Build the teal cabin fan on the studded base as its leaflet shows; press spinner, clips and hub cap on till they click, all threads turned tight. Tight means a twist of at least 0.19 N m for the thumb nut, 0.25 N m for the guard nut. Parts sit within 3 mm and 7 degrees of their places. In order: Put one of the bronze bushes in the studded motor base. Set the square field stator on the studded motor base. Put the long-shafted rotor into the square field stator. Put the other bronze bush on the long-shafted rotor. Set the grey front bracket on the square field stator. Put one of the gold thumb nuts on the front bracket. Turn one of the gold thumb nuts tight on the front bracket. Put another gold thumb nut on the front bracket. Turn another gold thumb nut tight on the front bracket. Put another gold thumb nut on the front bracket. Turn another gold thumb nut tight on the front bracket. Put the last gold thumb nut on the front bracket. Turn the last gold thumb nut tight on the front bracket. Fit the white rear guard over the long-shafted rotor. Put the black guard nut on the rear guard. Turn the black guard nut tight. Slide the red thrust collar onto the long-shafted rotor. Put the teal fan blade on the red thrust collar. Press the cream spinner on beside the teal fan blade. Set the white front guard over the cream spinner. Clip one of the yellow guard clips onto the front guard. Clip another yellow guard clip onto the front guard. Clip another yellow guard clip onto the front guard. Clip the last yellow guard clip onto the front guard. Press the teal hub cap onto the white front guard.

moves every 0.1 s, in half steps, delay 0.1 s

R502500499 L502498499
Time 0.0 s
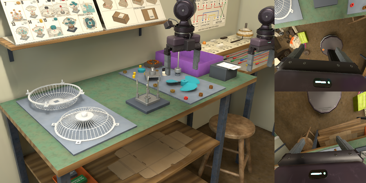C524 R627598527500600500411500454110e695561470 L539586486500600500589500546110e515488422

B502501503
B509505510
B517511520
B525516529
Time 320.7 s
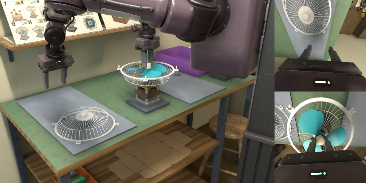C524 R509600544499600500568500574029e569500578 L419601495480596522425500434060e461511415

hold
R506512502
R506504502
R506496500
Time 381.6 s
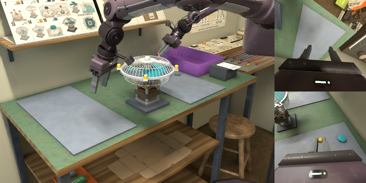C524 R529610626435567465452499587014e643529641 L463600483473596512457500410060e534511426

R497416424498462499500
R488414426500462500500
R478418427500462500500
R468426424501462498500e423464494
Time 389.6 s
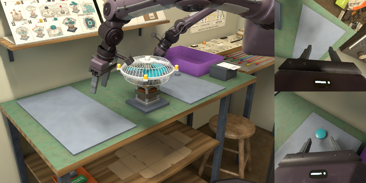C524 R512632651436576510516500599062e621535638 L462601483473596512457500410060e534511426

R500500500500502500500
hold
R501498498
hold
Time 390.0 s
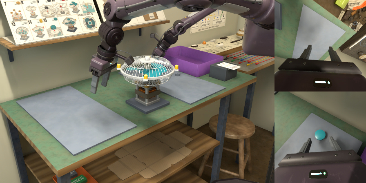C524 R511633652437577511517500599062e619536638 L463600483473596512457500410060e534511426

R496504499
R492510500
R481520501502500501500
R474530503
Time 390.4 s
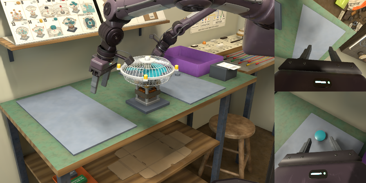C524 R509634652437576511517500599062e617537637 L462600483473596512457500410060e534511426

R477528502
R483522501
R487516500
R491512502
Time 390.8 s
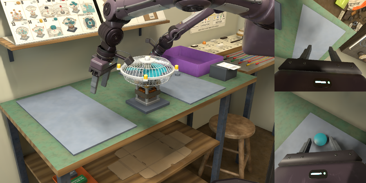C524 R504641653437577511517500599062e610542634 L462601483473596512457500410060e534511426

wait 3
R502498499500500500460
R502498499500500500460
R502498499500500500460
hold
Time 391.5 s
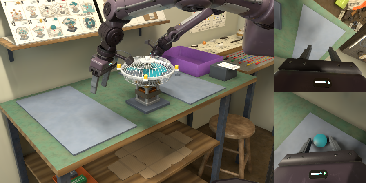C524 R503642653437576511517500599062e608543632 L462600483473596512457500410060e534511426

hold
R502498499500500500460
R502498499500500500490
R502498499500500500490
R502498499500500500490
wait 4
R502484499
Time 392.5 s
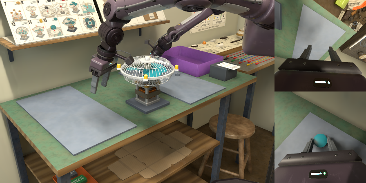C524 R503642653437577511517500599046e608543632 L462600483473596512457500410060e534511426

R504470495
R508454471
R518444445
R524442426e527464516
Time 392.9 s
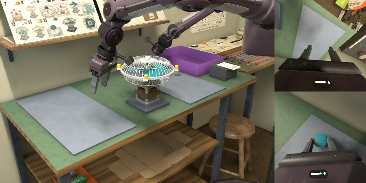C524 R504637650437577511517500599046e611540634 L462601483473596512457500410060e534511426

R527444414e524470511
R526444410e519476508
R524444409e511474505
R524444409500496500500e508478502
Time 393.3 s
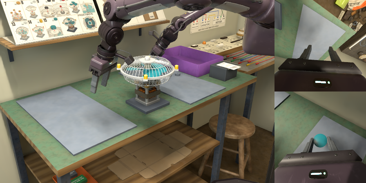C524 R509624632436576512517499599046e618532638 L462600483473596513457500410060e534511426

R520440410500494500500e503482503
R519438412499492498500e498486501
R517434413498490499500e492480500
R514432415500488500500e482474497
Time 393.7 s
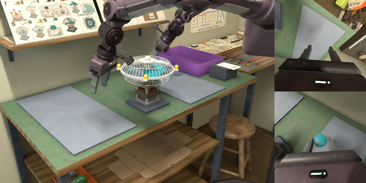C524 R513610612436577509513499599046e621528639 L462600483473596512457500410060e534511426

R510428417500488500500
R506426421500490500500
R506424421500490500500
R505422420500490500500
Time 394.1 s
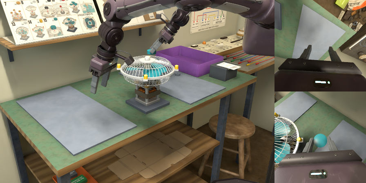C524 R516595594435576503505499600046e618522638 L462601483473596512457500410060e534511426

R503426420499490498500
R502434415499490498500e446458470
R502448409500494500500e438456461
R504474409
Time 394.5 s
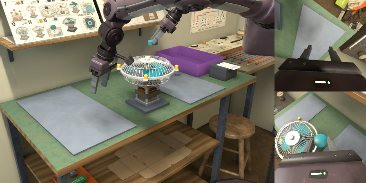C524 R516579576436577498497500600046e609514633 L462601483473596512457500410060e534511426

R507500419
R507516446
R505520474
R504514493
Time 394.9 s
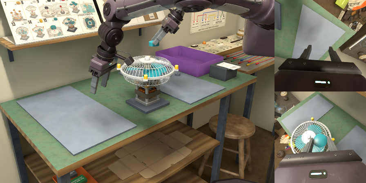C524 R516577558436577498496499600046e596510624 L462601482473596513457500410060e534511426

hold
hold
hold
R498500491
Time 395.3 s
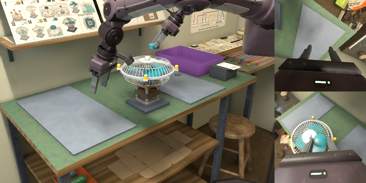C524 R517579557436576498496500600046e594511624 L462601483473596512457500410060e534511426

R492502479
R483504466
R477506458
R476506455
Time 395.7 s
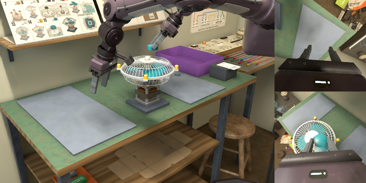C524 R514580553436577498496500600046e590511620 L462601483473596512457500410060e534511426

R478506460
R487506473
R497504489
R501504498
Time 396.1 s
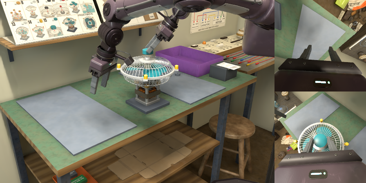C524 R509582544436577498496499600046e582512612 L462601482473596513457500410060e534511426

R502504501
R504506501
R504506501
R504508501
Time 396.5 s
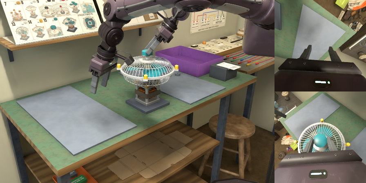C524 R508583544436576498496500600046e582512612 L462600483473596512457500410060e534511426

R504512501
R504512501e497502497
R502510501
hold
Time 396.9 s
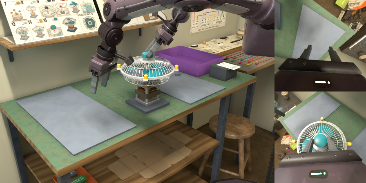C524 R508586544436577498496500600046e581513612 L462601483473596513457500410060e534511426

hold
R504498501
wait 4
R503498503
hold
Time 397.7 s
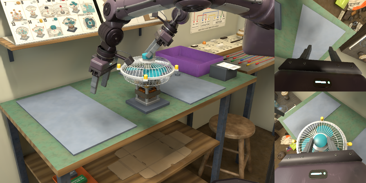C524 R508587544436577498496500600046e581513612 L462601482473596513457500410060e534511426

hold
R504504501
R504508501
R504510501
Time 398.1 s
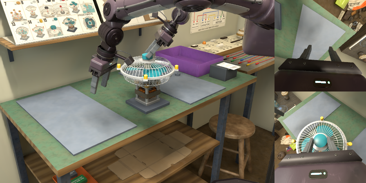C524 R508587544436576498496500600046e581513612 L462601482473596513457500410060e534511426

R504510501
R504512501
R504514501
R504518501
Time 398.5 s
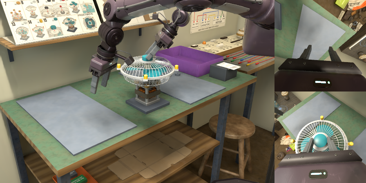C524 R508589544435576498496500600046e581515612 L463600483473596513457500410060e534511426

R503520503
hold
hold
R505514504
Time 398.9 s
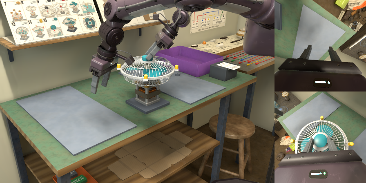C524 R508589544434575498496499600046e581515612 L463600482473596513457500410060e534511426

R505506504
R505498504
R507492504
R507490504
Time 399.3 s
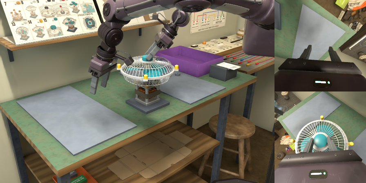C524 R508589544435576498496500600046e581515612 L462601482473596512457500410060e534511426

hold
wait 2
R505490504500500500510
hold
hold
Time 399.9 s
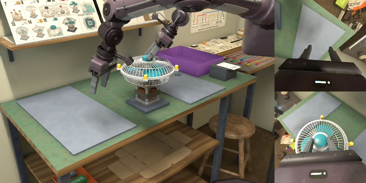C524 R509589544436577498496500600046e581515612 L462601482473596513457500410060e534511426

hold
hold
R502490499
R502476501500500500514
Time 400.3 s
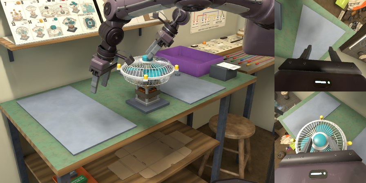C524 R509588544436577498496500600056e582514613 L463600483473596513457500410060e534511426

R504458516
R508446536
R516452561
R520466583
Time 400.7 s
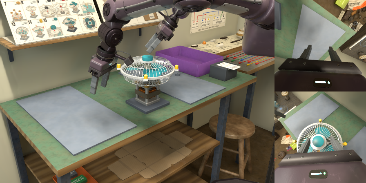C524 R509580548436577498496500600070e585510616 L462601482473596513457500410060e534511426

R520482595e574502561
R520494597e579510558
R520502595e580518553
R521504592
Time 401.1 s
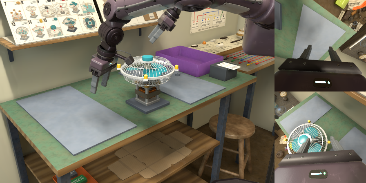C524 R513575568436577498496500600070e602511629 L462600483473596512457500410060e534511426

R521504585
R520504575
R514502552
R508502529
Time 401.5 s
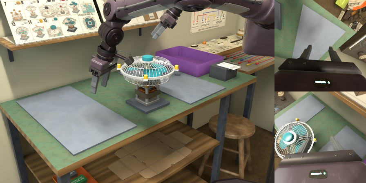C524 R518576587436577497496500600070e619515637 L462601483473596512457500410060e534511426

R505500512
hold
hold
hold
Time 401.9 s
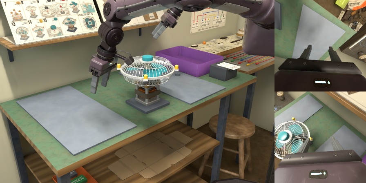C524 R518577591436577498496500600070e622516638 L462601483473596512457500410060e534511426

hold
hold
hold
hold
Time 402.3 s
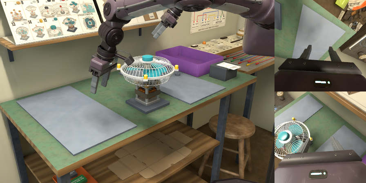C524 R519576591436577498496500600070e622516638 L462601483473596512457500410060e534511426

hold
R502500501
hold
hold
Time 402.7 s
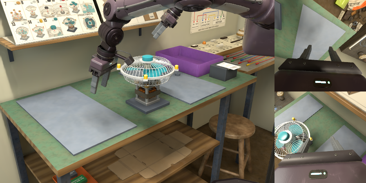C524 R518576591436577498496500600070e622516638 L462601483473596512457500410060e534511426

done
